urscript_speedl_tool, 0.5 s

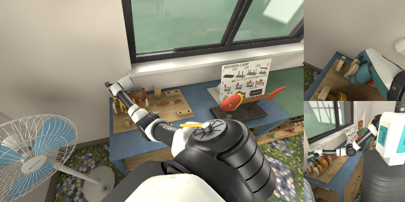R -230 641 614, -22 97 -5, -23 0 97, 34, tips 15 12 124, 15 78 125, 6 43 71, -10 40 63, -21 39 57. Base. Head -43 49. Camera 740, 0 76 65, 100 0 0

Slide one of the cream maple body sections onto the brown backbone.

speedl(in_tool([0.011, 0.002, -0.050, -0.02, 0.00, 0.00]), a=5)
rq_move(205)
set_thumb([0.001, 0.003, 0.000])
set_index([0.001, -0.003, 0.000])
set_middle([0.000, 0.000, -0.011])
set_ring([0.000, 0.001, -0.010])
set_little([0.000, 0.002, -0.008])
set_base([0.000, 0.000, 0.000])
set_head([0.00, 0.00])
